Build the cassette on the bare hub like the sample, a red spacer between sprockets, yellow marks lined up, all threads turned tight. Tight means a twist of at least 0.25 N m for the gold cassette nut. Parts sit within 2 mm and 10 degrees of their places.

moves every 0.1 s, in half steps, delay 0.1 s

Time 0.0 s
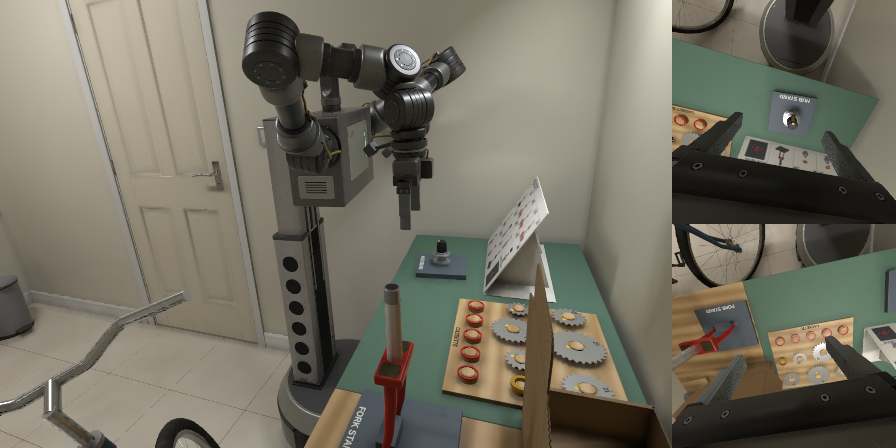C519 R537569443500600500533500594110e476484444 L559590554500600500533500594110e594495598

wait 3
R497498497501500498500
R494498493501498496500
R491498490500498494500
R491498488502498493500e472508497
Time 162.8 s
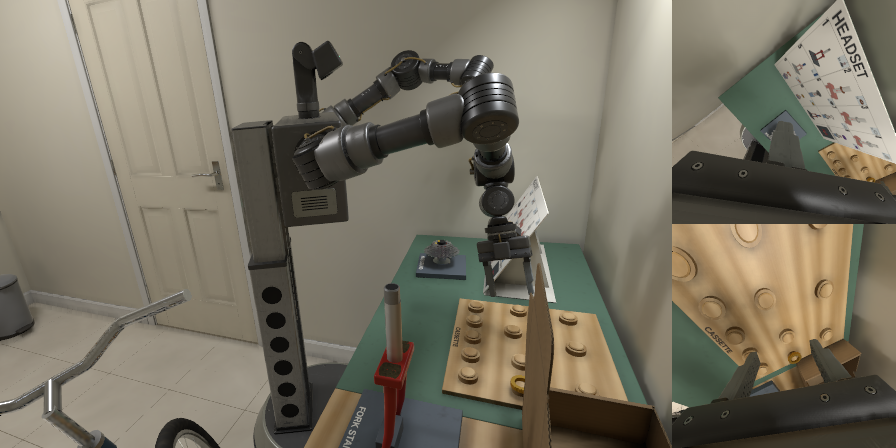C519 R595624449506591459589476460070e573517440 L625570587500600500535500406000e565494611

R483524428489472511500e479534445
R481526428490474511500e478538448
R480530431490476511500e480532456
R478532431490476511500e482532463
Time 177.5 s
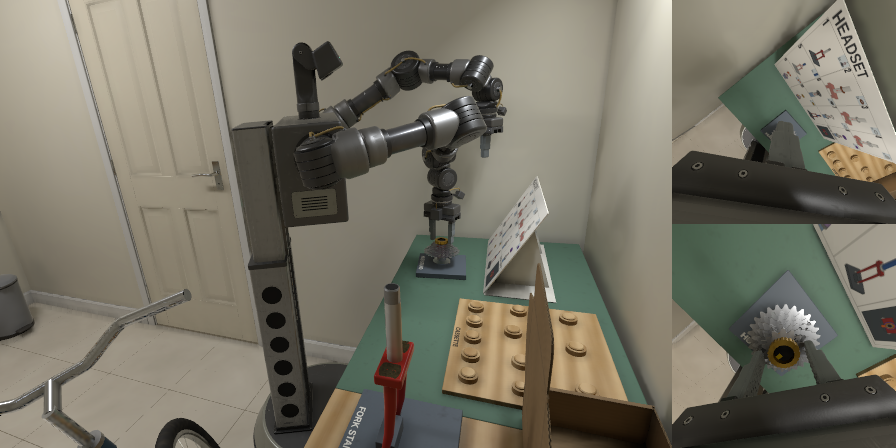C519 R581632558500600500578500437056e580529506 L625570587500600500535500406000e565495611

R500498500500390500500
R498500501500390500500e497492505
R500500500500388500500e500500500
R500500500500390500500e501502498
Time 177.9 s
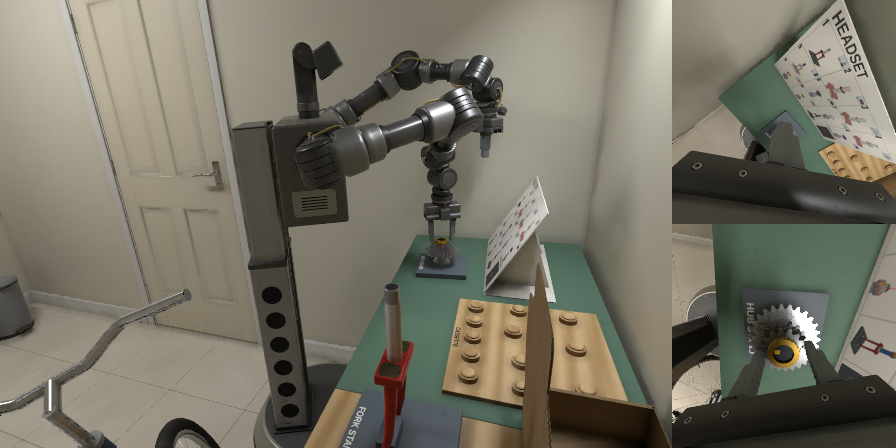C519 R581632558500600500599500511056e579525509 L625570587500600500535500406000e565495611

R500498500500390500500e500498500
R500500500500390500500e503506495
R500500500500396500500
R500500500500432500500
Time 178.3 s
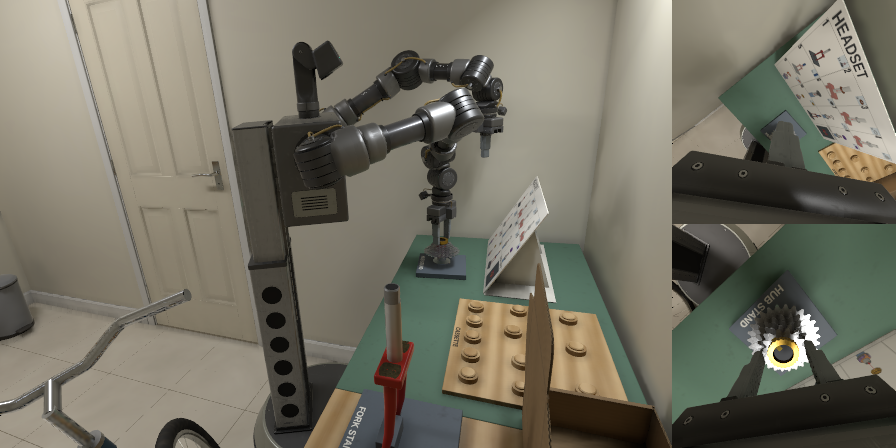C519 R581632558500600500555500583056e579525508 L625570587500600500535500406000e565495611

R500498500500472500500
hold
R499500498
hold
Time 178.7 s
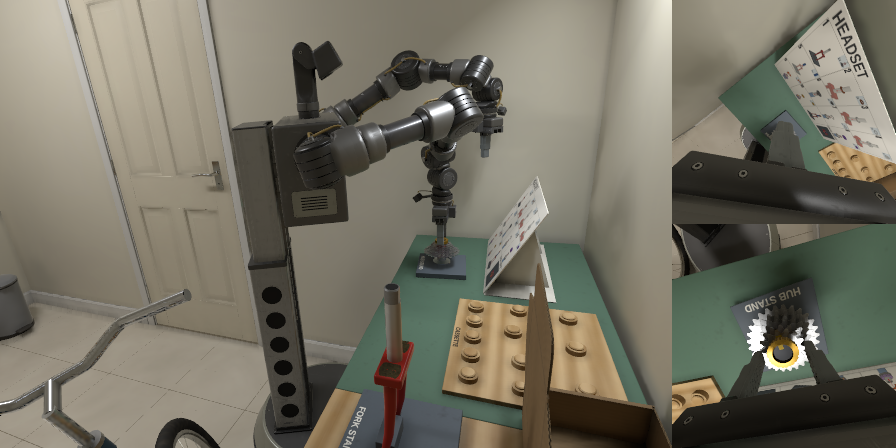C519 R581632558500600500537500593056e579524509 L625570587500600500535500406000e565495611

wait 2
R498500501500500500474
hold
R498500499
R499500498
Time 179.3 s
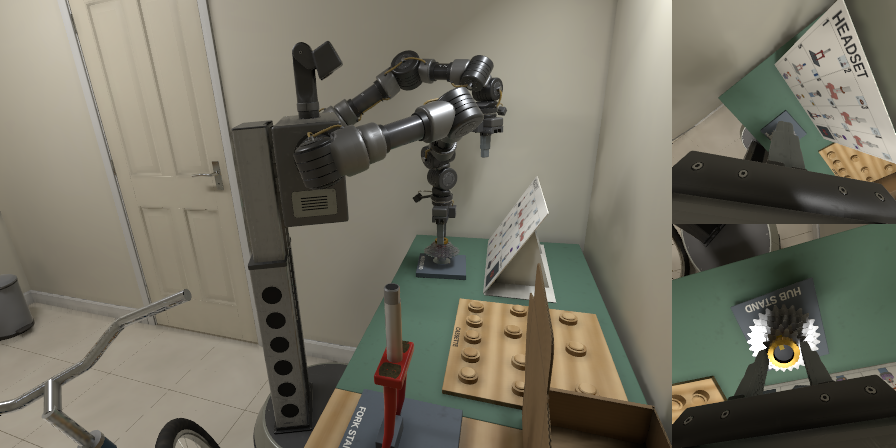C519 R581632558500600500537500593042e579524509 L625570587500600500535500406000e565495611

hold
hold
R500500500500526500500
R500502500500570500500
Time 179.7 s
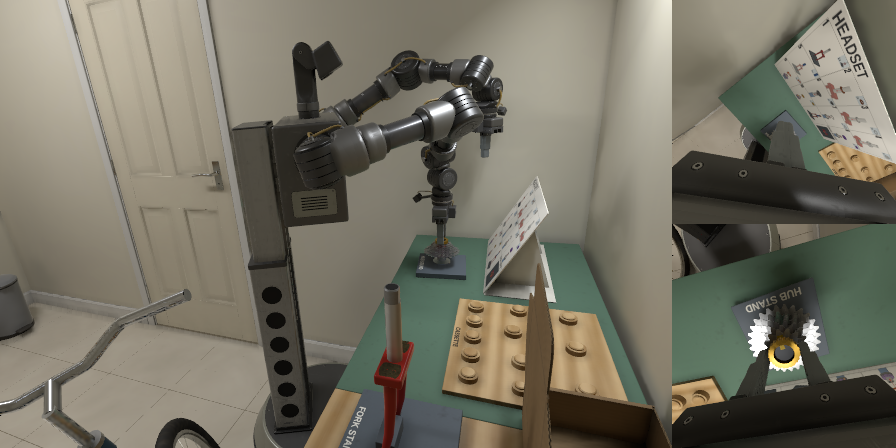C519 R581632558500600500538500593042e579524509 L625570587500600500535500406000e565495611

R500502500500604500500
R500502500500616500500
R499502498500618500500
R499502498500618500500
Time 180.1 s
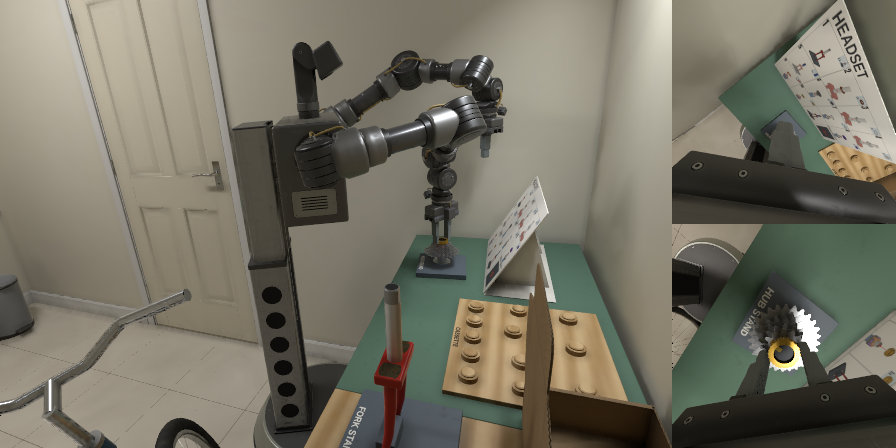C519 R581632558500600500593500536042e581530506 L625570587500600500535500406000e565495611

R499502498500620500500
R499502498500618500500
R498502499500618500500
R498502499500620500500e503518495
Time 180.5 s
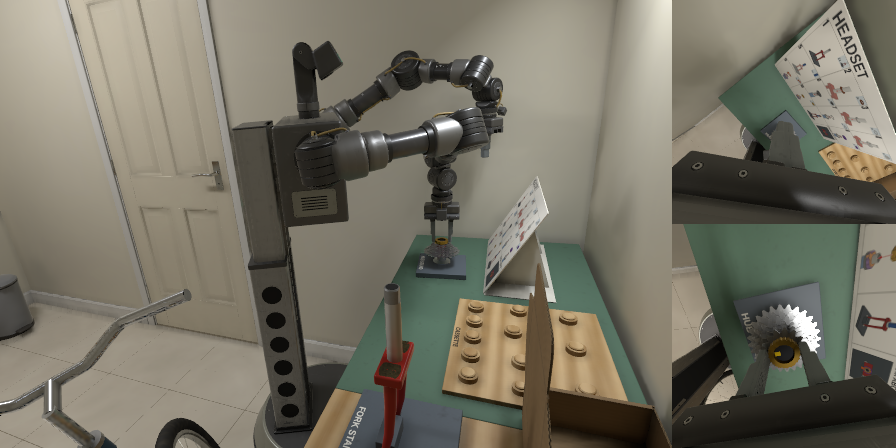C519 R581632558500600500593500464042e582535504 L625570587500600500535500406000e565495611

R498502499500618500500e501506498
R498502499500618500500
R498502499500618500500e501502498
R498502499501620502500e500498500
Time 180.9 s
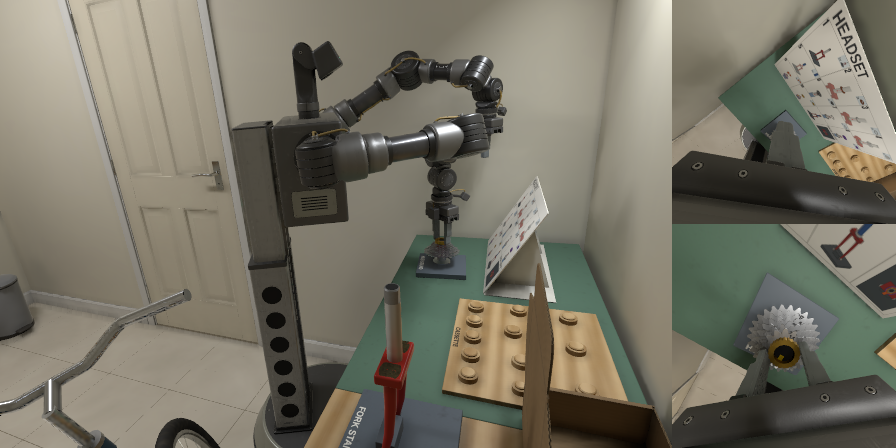C519 R582632558501600500526500403042e582538503 L625570587500600500535500406000e565494611

R498502499501620502500e499494502
R498502499500618500500
R498502499500618500500e500498500
R498502501502618499500
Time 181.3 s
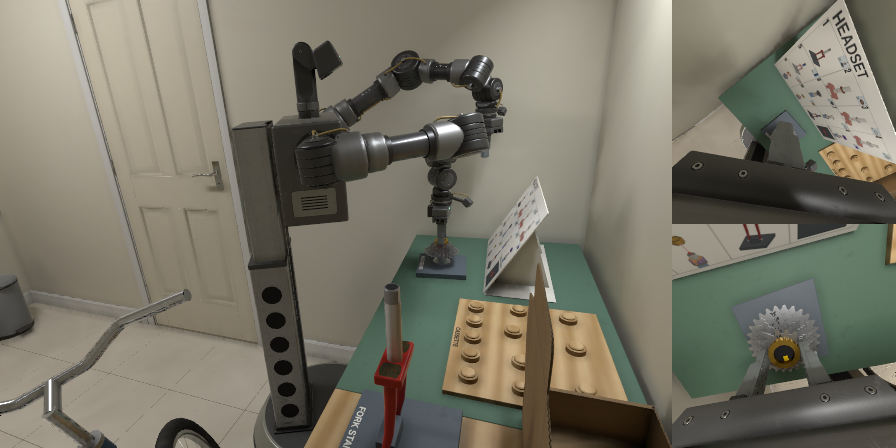C519 R582632558500600500445500416042e582538503 L625570587500600500535500406000e565494611

R498502501502618499500e501500498
R498502501502618499500e499504498
R498502501502620499500e499496498
R498502501502620499500e501504496
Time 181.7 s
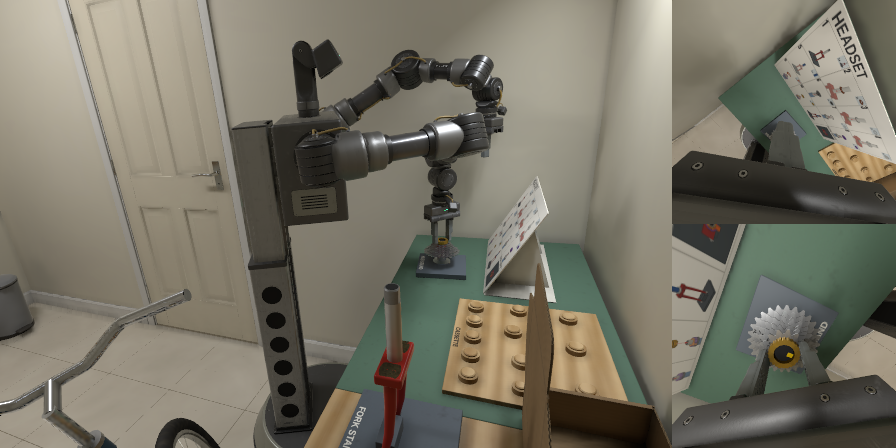C519 R581632558500600500401500485042e582538503 L625570587500600500535500406000e565495611

R498502501500618500500e503504495
R498502501500620500500e500504500
R498502501500594500500
R500502500500550500500
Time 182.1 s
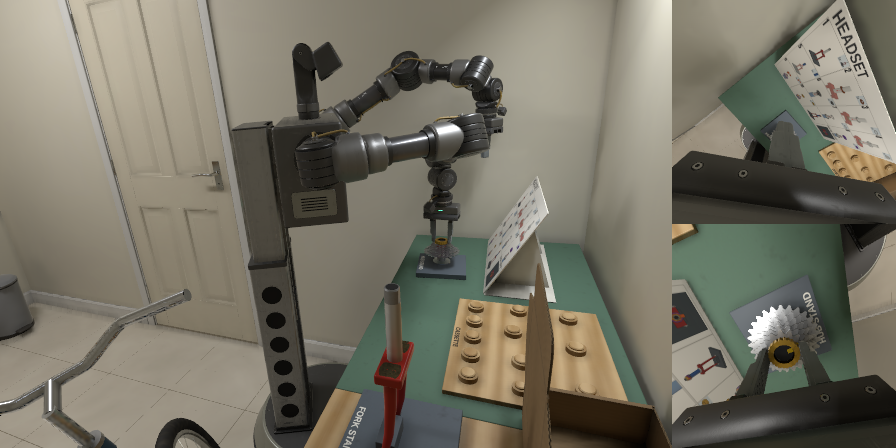C519 R581632558500600500419500558042e582539502 L625570587500600500535500406000e565495611

hold
hold
hold
R500502500500500500512
hold
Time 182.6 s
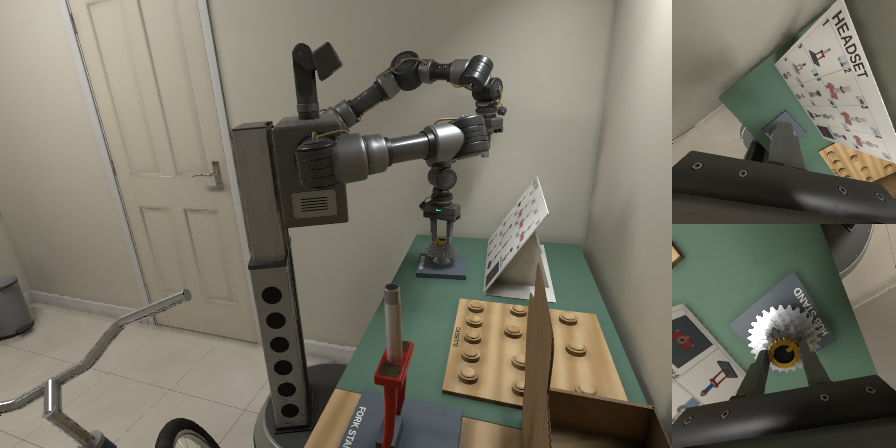C519 R581632558500600500423500564042e582539502 L625570587500600500535500406000e565495611

hold
hold
R500498500500474500500
R498498501500430500500e498478507
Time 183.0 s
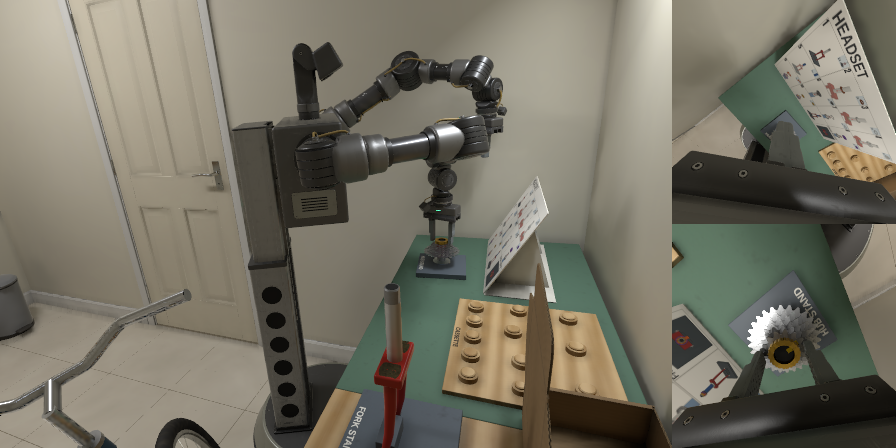C519 R581632558500600500423500564054e582539502 L625570587500600500535500406000e565495611

R498498501500396500500
R500500500499382498500
R500502500500382500500e493470514
R500498500500380500500
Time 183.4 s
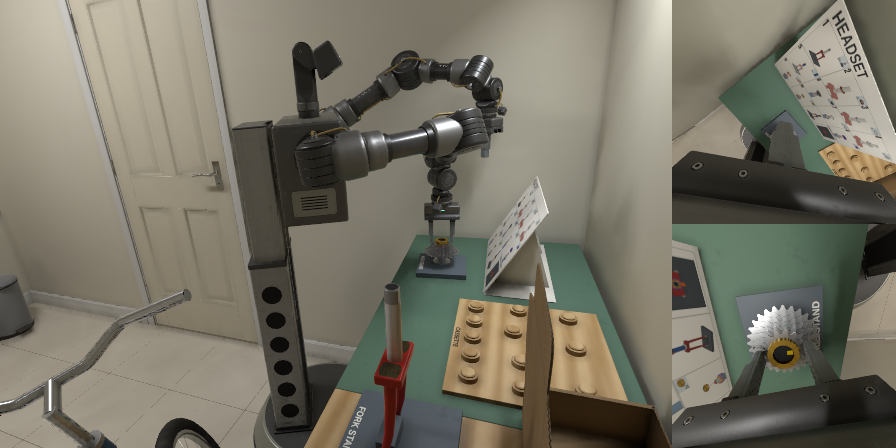C519 R581632558500600500400500507054e582535504 L625570587500600500535500406000e565495611

R500498500500382500500
R500500500500382500500
R500500500500382500500e490472517
R500500500500382500500
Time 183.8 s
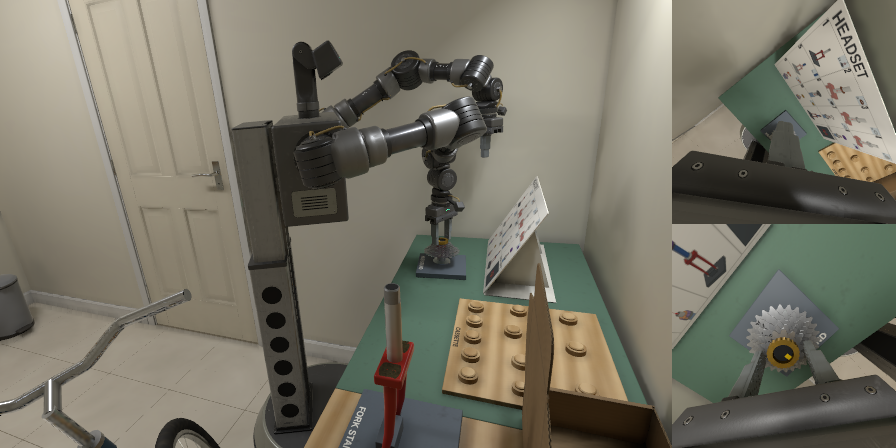C519 R581632558500600500428500431054e580529507 L625570587500600500535500406000e565494611

R500498500500382500500e495484505
R500498500500382500500e500498500
R500500500500380500500e501502498
R500500500500380500500e501504498
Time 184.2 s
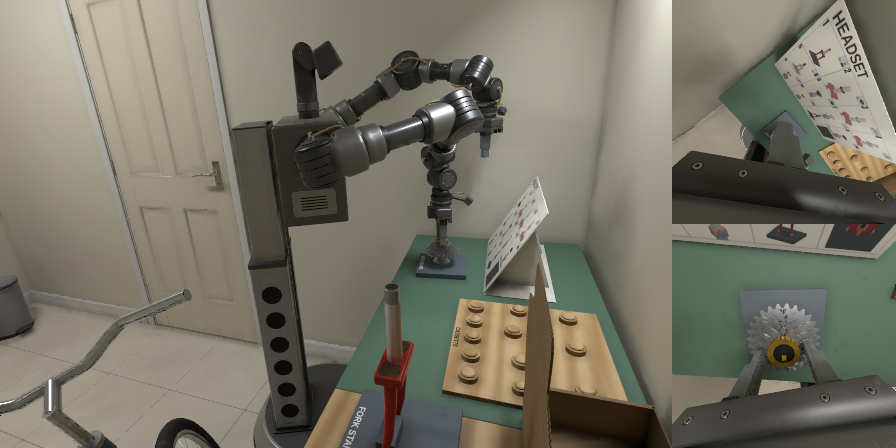C519 R581632558500600500503500400054e579525508 L625570587500600500535500406000e565495611

R500500500500382500500
R500500500500382500500e500500500
R500500500500382500500
R500500500500382500500e503504495
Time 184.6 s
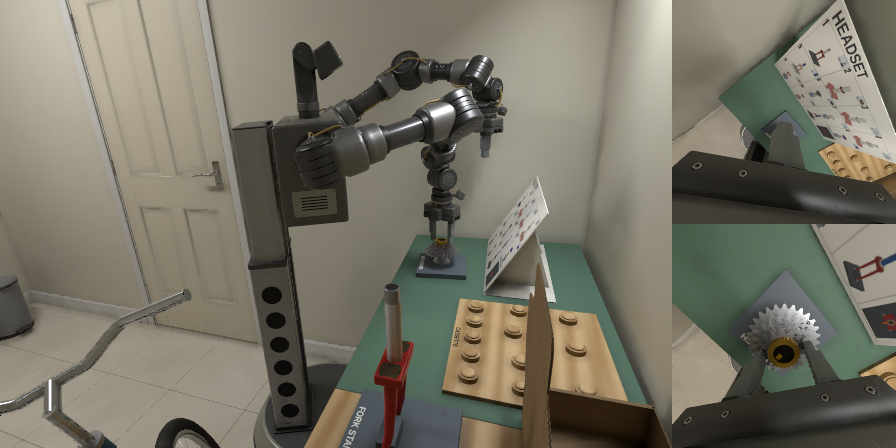C519 R581632558500600500577500436054e579525509 L625570587500600500535500406000e565495611

R500498500500382500500
R499500498500380500500e501504498
R500500500500380500500e500502500
R498500501500382500500e501504498
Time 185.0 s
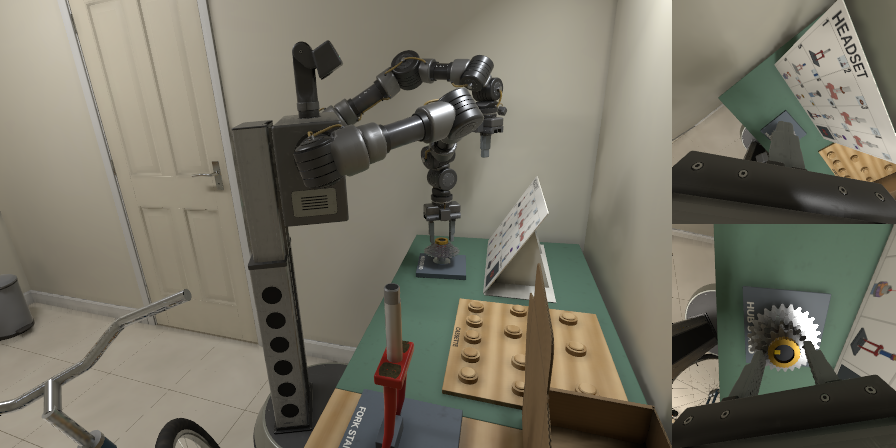C519 R581632558500600500597500524054e579525508 L625570587500600500535500406000e565495611

R500498500500380500500e501504498
R500500500500380500500
R500500500500406500500
R500500500500450500500
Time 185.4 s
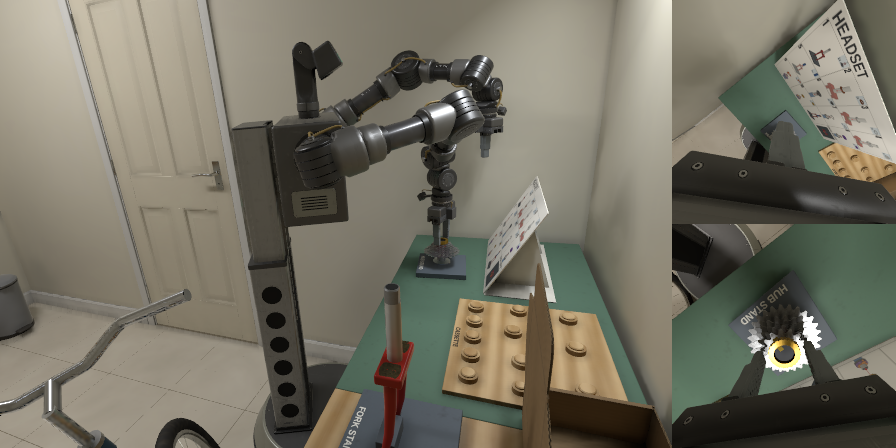C519 R581632558500600500548500588054e579524509 L625570587500600500535500406000e565495611

hold
hold
hold
R500500500500500500476
hold
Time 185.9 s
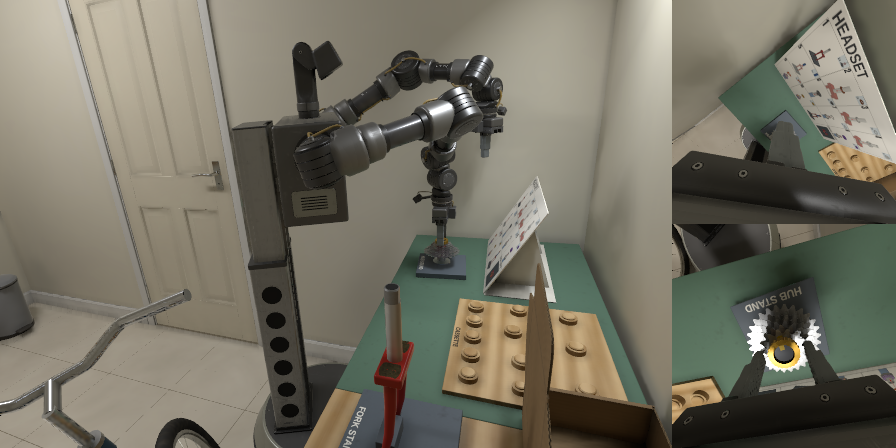C519 R581632558500600500537500593054e578524509 L625570587500600500535500406000e565495611

hold
hold
hold
hold
R500498500500526500500
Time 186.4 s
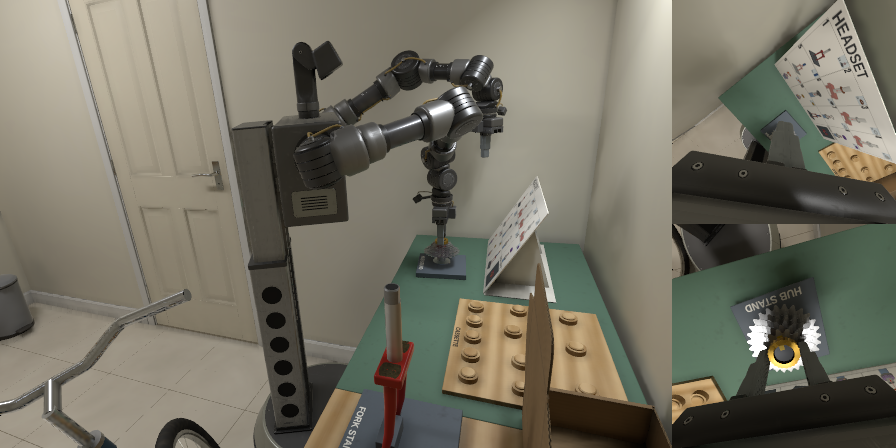C519 R581632558500600500536500593041e578524509 L625570587500600500535500406000e565495611

R500498500500570500500
R500498500500604500500
R500498500500618500500
R499498498500618500500
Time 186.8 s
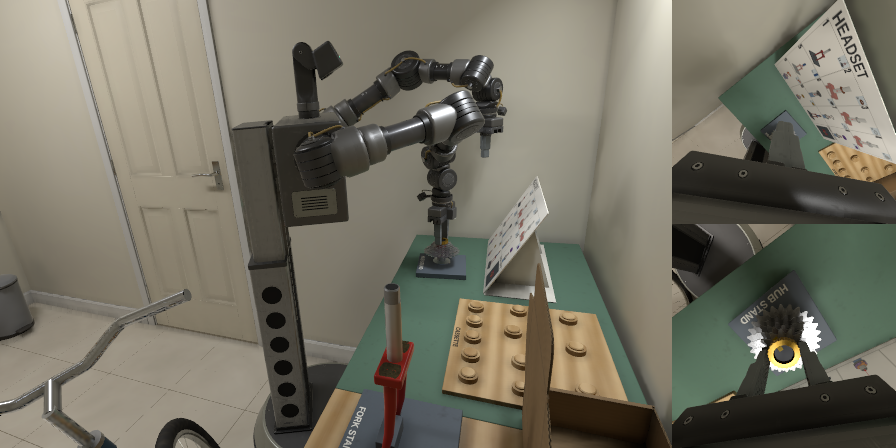C519 R581632558500600500571500571041e580527508 L625570587500600500535500406000e565495611

R499500498500620500500
R498500499500618500500
R498498499500618500500
R498498499500620500500
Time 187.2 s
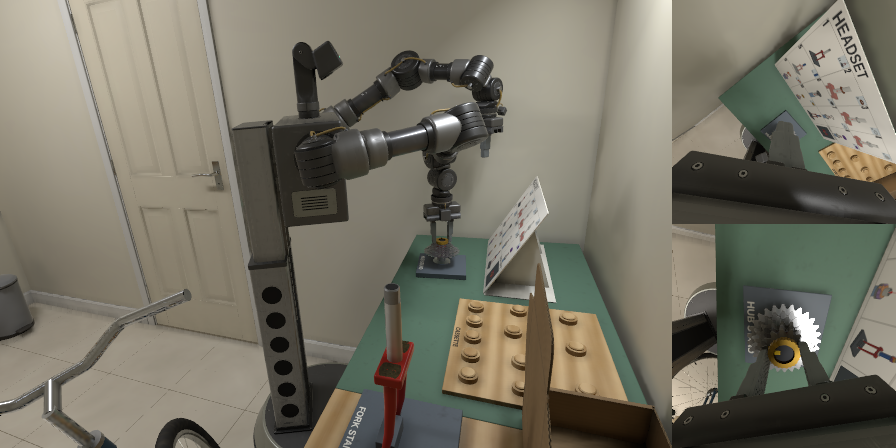C519 R581632558500600500600500495041e581533504 L625570587500600500535500406000e565495611

R498498499500618500500
R498498499500616500500e501504498
R498498499500620500500
R498498499500618500500e500496500
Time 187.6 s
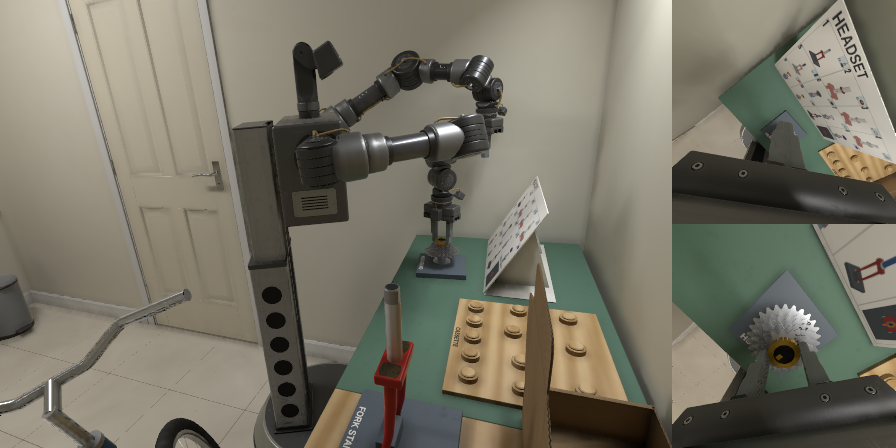C519 R581632558500600500563500422041e582538503 L625570587500600500535500406000e565494611

R498500499500620500500e501500498
R498498499500618500500e500494500
R498498499500618500500e503502495
R498498501502618499500e499496498
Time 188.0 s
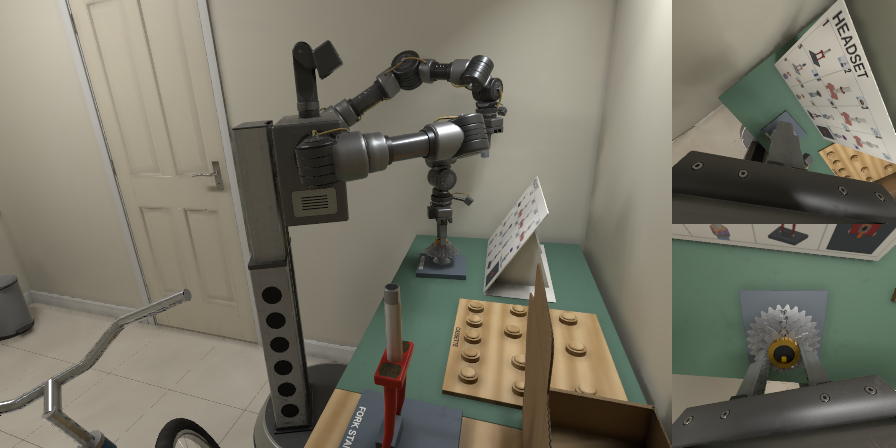C519 R581632558500600500484500401041e582538503 L625570587500600500535500406000e565494611

R498498501502618499500e501498496
R498498501502620499500e503500495
R498498501502620499500e501498498
R498498501502620499500e501500496
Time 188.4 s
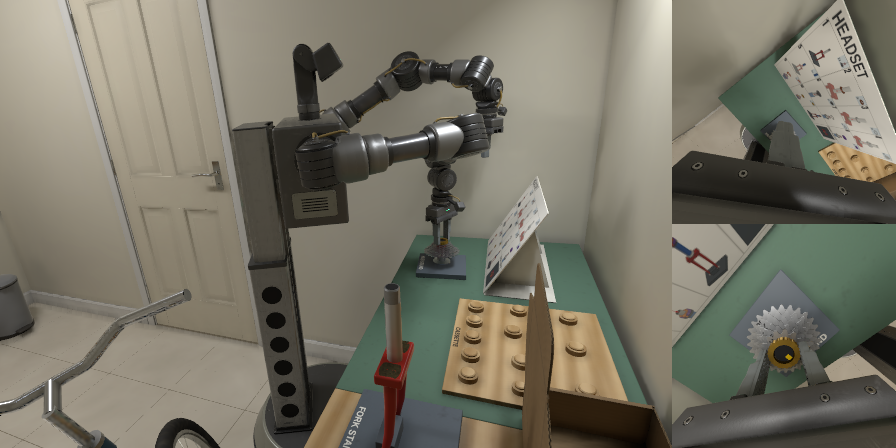C519 R581633558500600500416500445041e582538503 L625570587500600500535500406000e565495611

R498498501500618500500e500498500
R498498501500616500500e501498498
R498498501500618500500e501496498
R498498499500594500500
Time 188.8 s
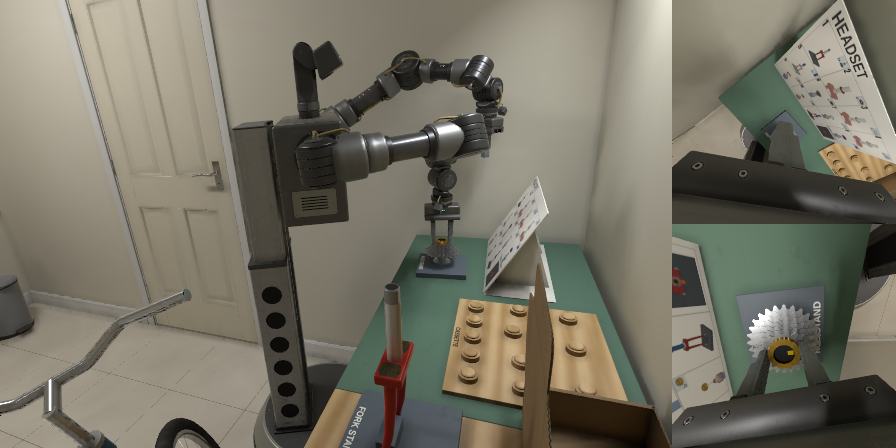C519 R581633558500600500407500536041e582538503 L625570587500600500535500406000e565495611

R498498499500550500500
hold
R498498501500502500500
hold
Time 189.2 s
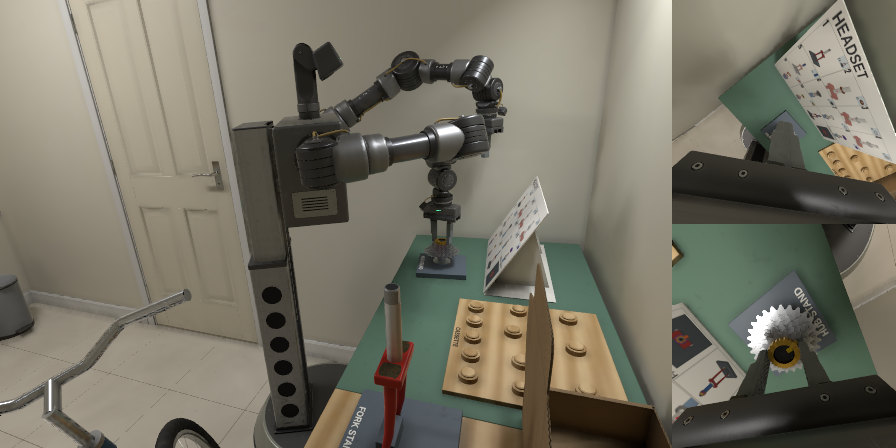C519 R581633558500600500423500564041e582539502 L625570587500600500535500406000e565495611

R498498501500500500513
hold
hold
hold
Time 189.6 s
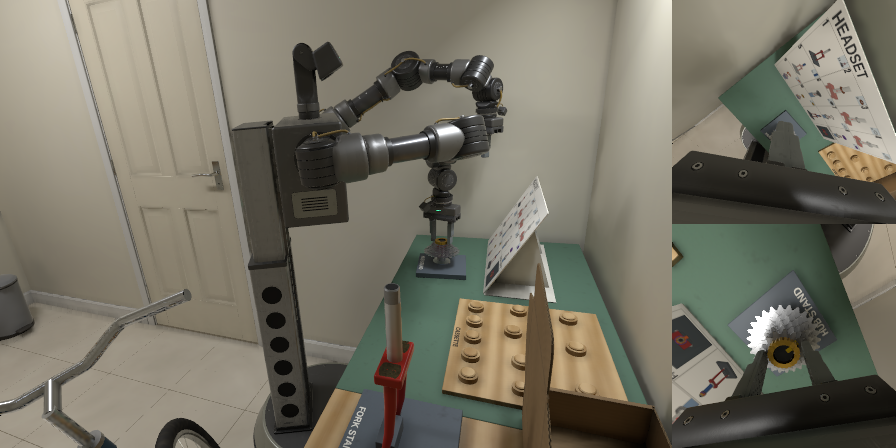C519 R581632558500600500423500564054e582539502 L625570587500600500535500406000e565495611

R499500498500492500500
R502500499500454500500e498484507
R502500499500410500500
R500500500500386500500
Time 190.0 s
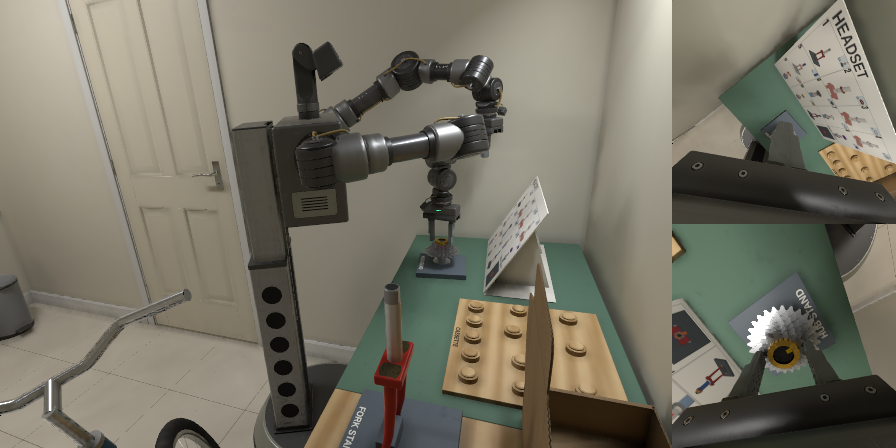C519 R581632558500600500416500554054e582538503 L625570587500600500535500406000e565495611

R498500501500382500500e494470510
R500498500500382500500
R502498499500382500500
R500498500500384500500e491468515
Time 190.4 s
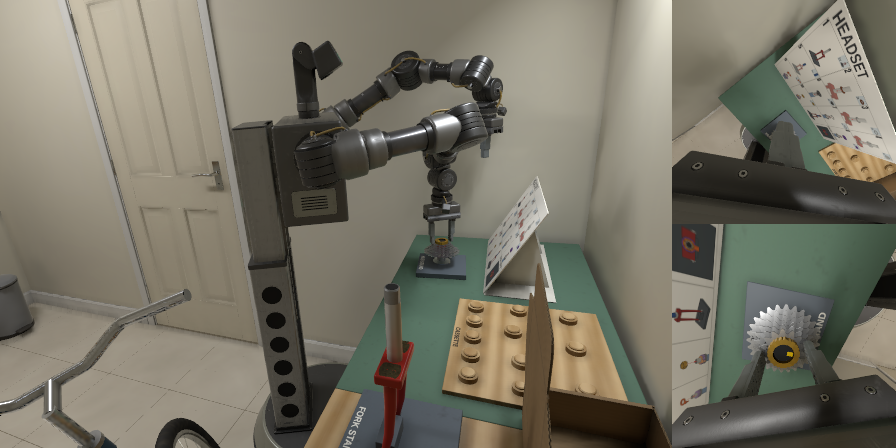C519 R581633558500600500403500475054e581532505 L625570587500600500535500406000e565495611

R498500501500382500500
R498500501500380500500
R500500500502382499500e497488503
R499500498502380499500e499494498
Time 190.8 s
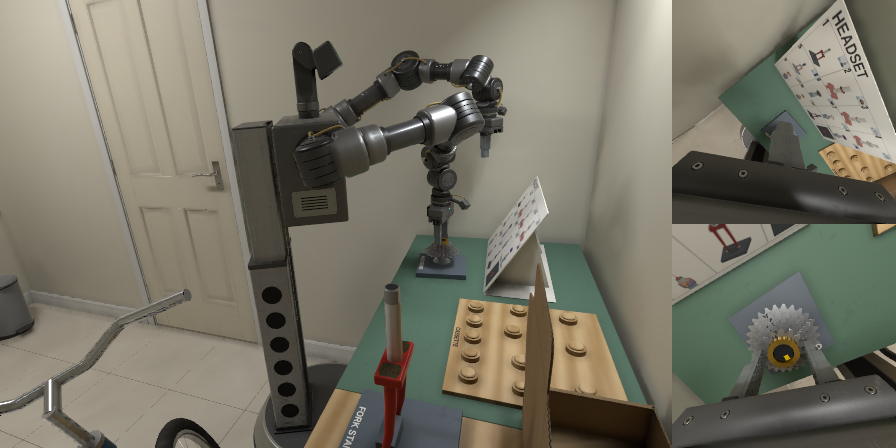C519 R581632558500600500453500412054e579526508 L625570587500600500535500406000e565495611

R501500498500380500500e500500500
R502498499500382500500e500500500
R501500502500382500500e500500500
R498500501500380500500e500500500
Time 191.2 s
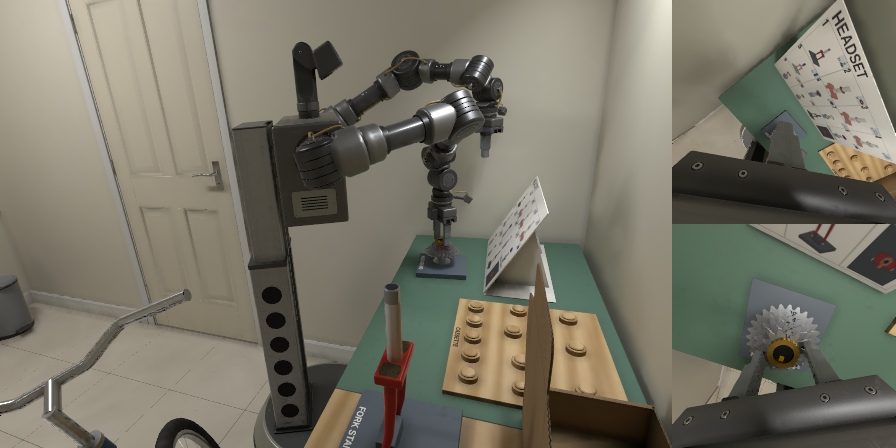C519 R581632558500600500534500406054e579526508 L625570587500600500535500406000e565495611

R500500500499382498500e499496502
R500498500500380500500e501502498
R500498500500382500500
R500500500500382500500e501502498
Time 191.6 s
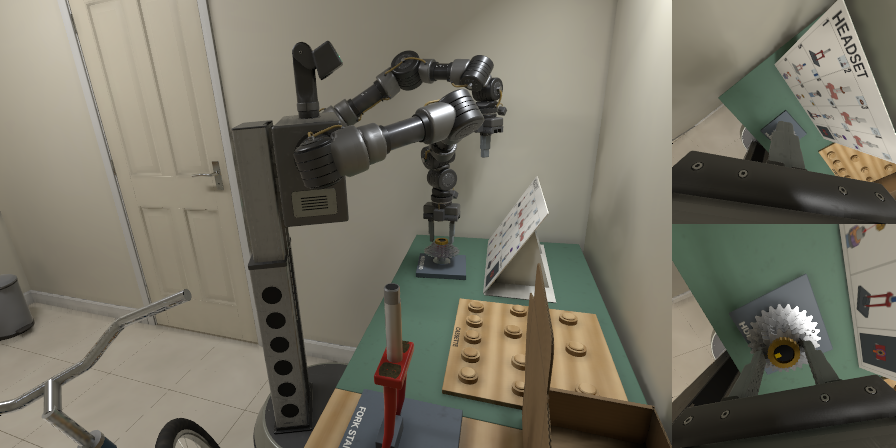C519 R581632558500600500596500472054e579525509 L625570587500600500535500406000e565495611

R500500500500380500500e500500500
R500500500500380500500e501504498
R499500498500380500500e501504498
R498500499500382500500e501498496
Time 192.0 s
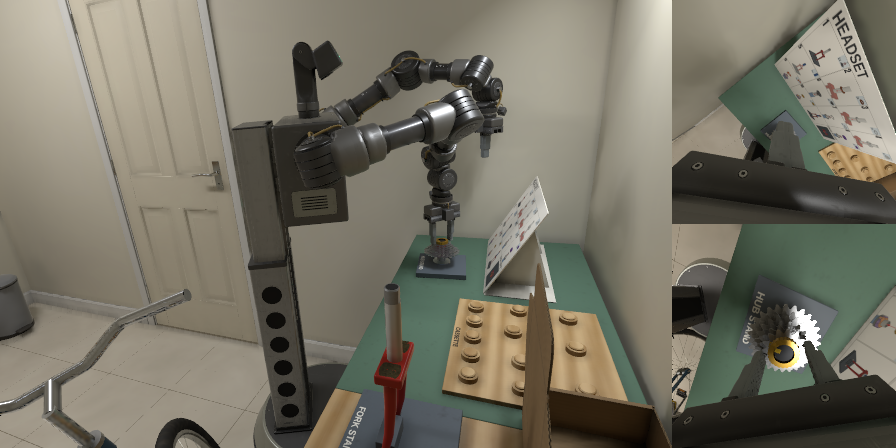C519 R581632558500600500585500553054e579526508 L625570587500600500535500406000e565495611

R500500500500390500500
R500500500500428500500
R500500500500472500500
R498500501
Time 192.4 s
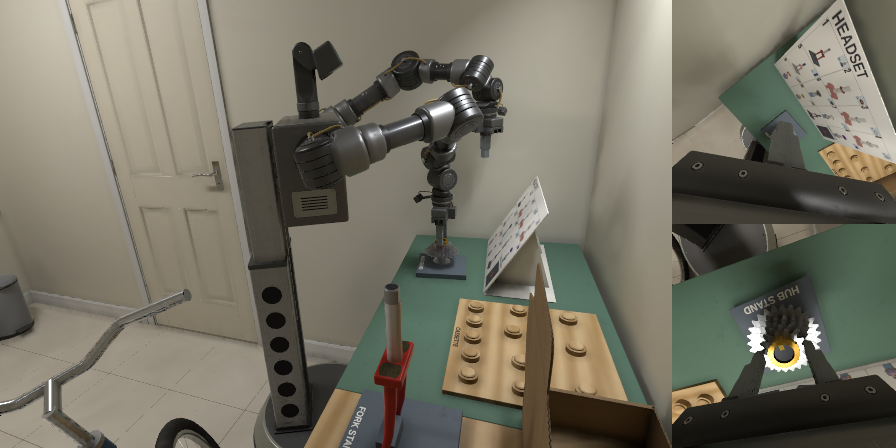C519 R581632558500600500537500593054e579524509 L625570587500600500535500406000e565495611

R500500500500500500500
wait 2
R498498501500500500476
hold
R500500500
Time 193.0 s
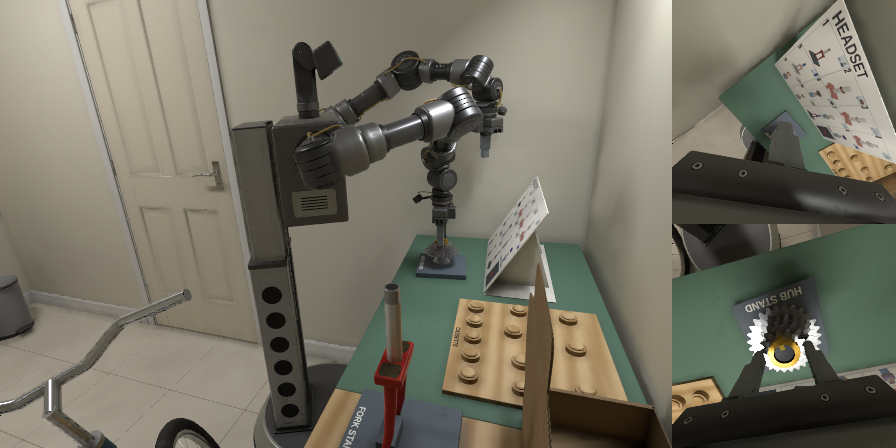C519 R581632558500600500537500593054e578524509 L625570587500600500535500406000e565495611

hold
hold
hold
R500500500500526500500
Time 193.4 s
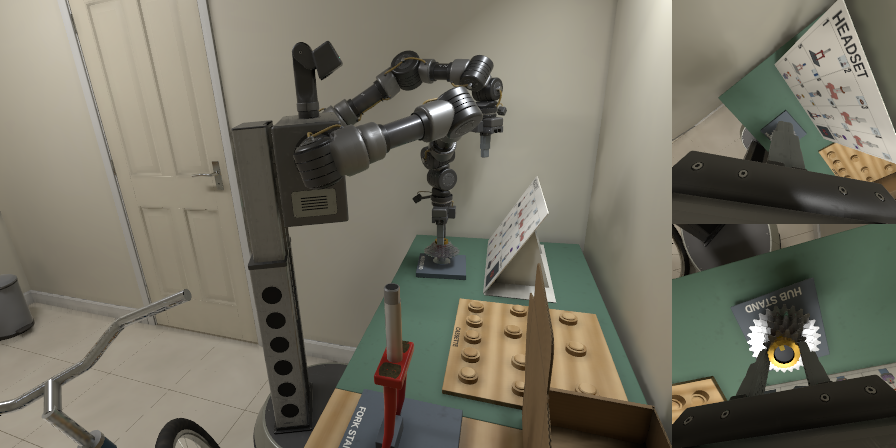C519 R581632558500600500536500593041e578524509 L625570587500600500535500406000e565495611

R500500500500570500500
R500500500500604500500
R499500498500616500500
R499500498500618500500
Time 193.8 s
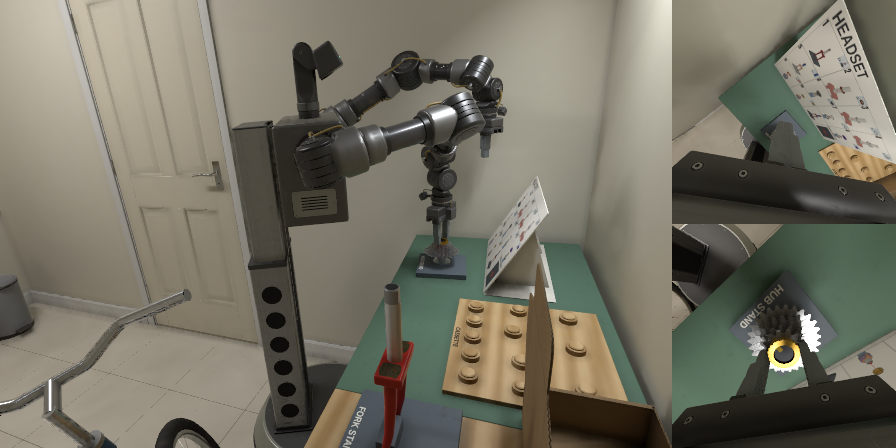C519 R581632558500600500584500555041e580528507 L625570587500600500535500406000e565495611

R499500498500620500500
R499500498500618500500
R499500498500618500500
R498500499500620500500
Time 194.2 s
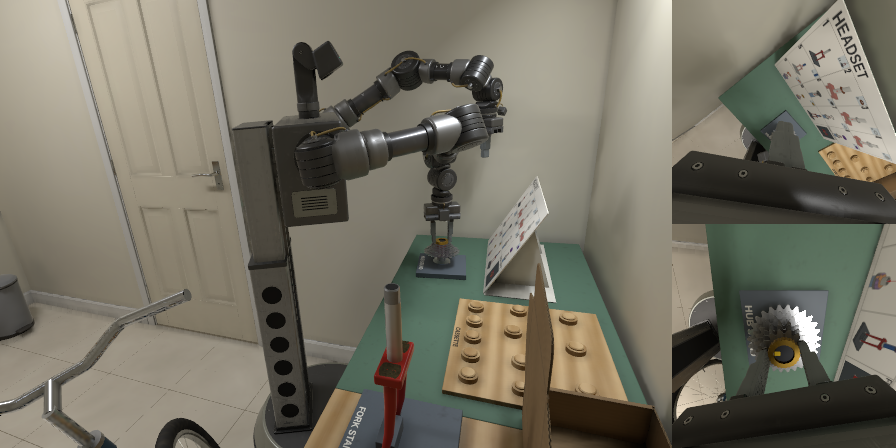C519 R581632558500600500599500485041e581533505 L625570587500600500535500406000e565495611

R498500499500620500500
R498500499500620500500e501506498
R498500499500616500500
R498500499500618500500e503502495
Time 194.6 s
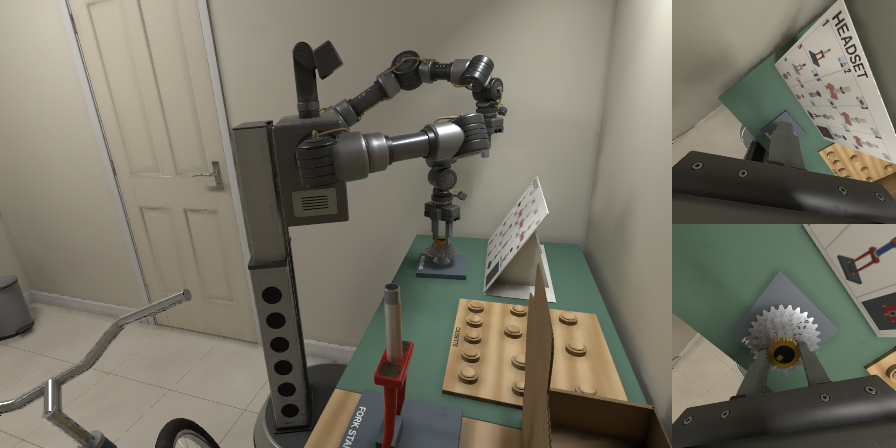C519 R582632558500600500554500416041e582538503 L625570587500600500535500406000e565495611

R498500499500618500500e501498498
R498500499500618500500e500496500
R498500499500620500500e500498500
R498500499500620500500e500498500
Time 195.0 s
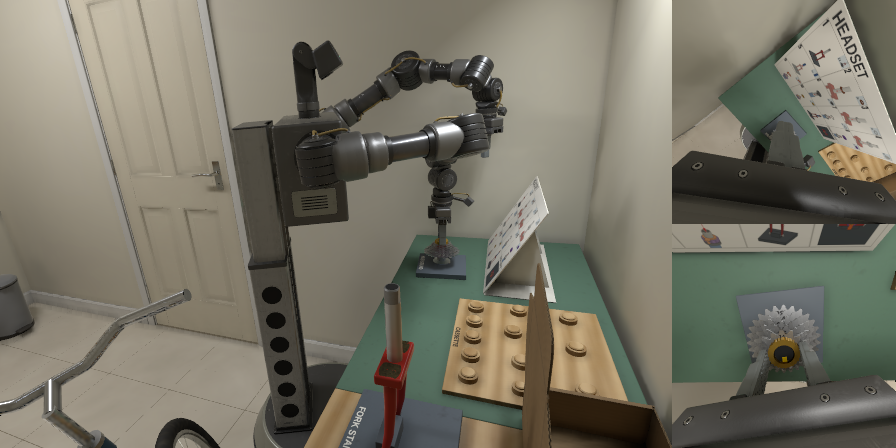C519 R582632558500600500474500403041e582538503 L625570587500600500535500406000e565495611

R498500501502618499500e499496498
R498500501502618499500 Le500500500
R498500501500618500500e500502500
R498500501500620500500e500502500
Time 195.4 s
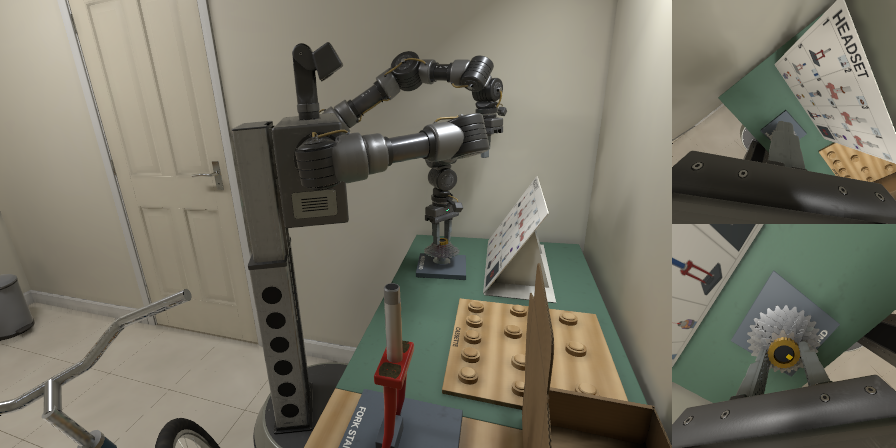C519 R581632558500600500411500454041e582538503 L625570587500600500535500406000e565495611

R498500501500620500500e500496500
R498500501500618500500e501500498
R498500501500620500500e500498500
R498500501500594500500
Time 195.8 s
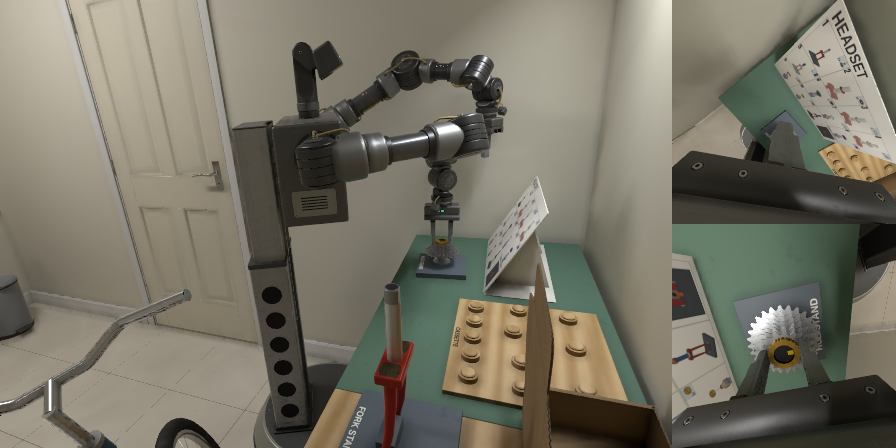C519 R581632558500600500407500536041e582538503 L625570587500600500535500406000e565495611

R500500500500548500500
Re500498500
hold
hold
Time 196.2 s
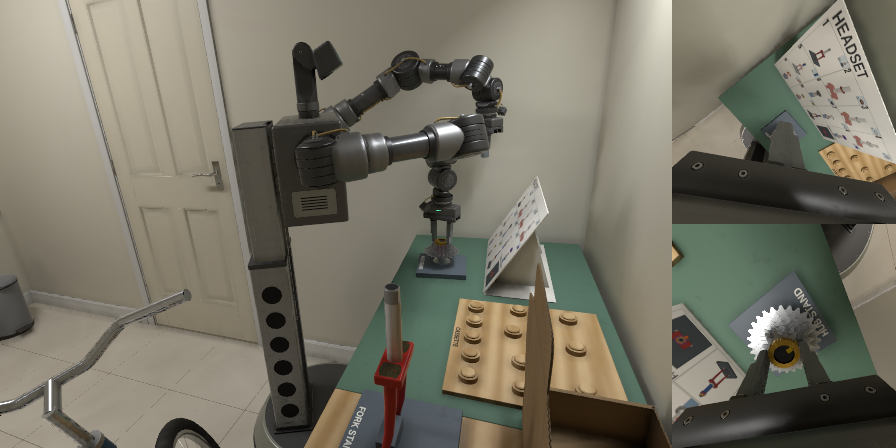C519 R581633558500600500423500564041e582538503 L625570587500600500535500406000e565495611

R500500500500500500513
hold
hold
hold
